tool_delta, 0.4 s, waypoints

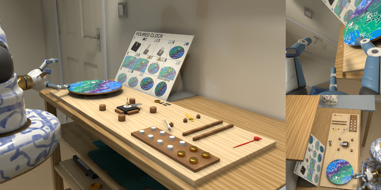R -380 265 1215, 48 5 87, -2 100 -5, 124, tips 0 -70 147, 61 35 146, -61 35 147. Base. Camera 355, 0 28 96, 100 1 0

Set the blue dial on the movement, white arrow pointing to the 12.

R501500500500500500501i500500500 B502438500
